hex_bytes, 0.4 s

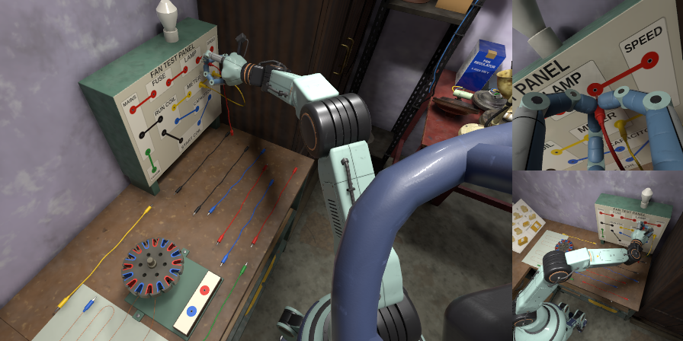R -135 487 835, -85 12 51, 34 86 38, 5, tips 0 -10 130, 10 3 134, -11 3 133. Base. Camera 852, 4 77 63, 100 -5 0

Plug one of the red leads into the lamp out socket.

7FB7EB8897CD7C17F3FFF800800800800800800800800800800800800
